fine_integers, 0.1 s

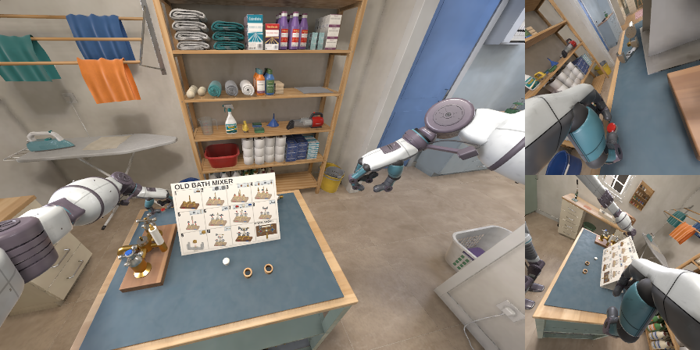R 473 -419 343, 0 0 -100, 32 95 0, 13, tips 24 35 134, 26 82 136, 9 54 93. L 849 380 8, 0 0 -100, -46 89 0, 15, tips 24 -33 133, 26 -83 134, 8 -54 93. Base. Camera 122 -17 708, 79 -15 -59, -18 -98 0
47262,-41915,34303,5143,30974,-44,1287,2447,3495,13355,2576,8211,13586,878,5432,9299,84904,37955,823,7473,-30488,-63,1483,2418,-3339,13325,2575,-8306,13402,837,-5420,9286,0,0,0

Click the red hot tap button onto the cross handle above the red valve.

47328,-41857,34351,5141,30970,-49,1328,2441,3495,13355,2567,8257,13584,798,5423,9272,84806,37997,520,7436,-30489,-132,1464,2427,-3430,13340,2575,-8206,13558,804,-5427,9255,17,11,0
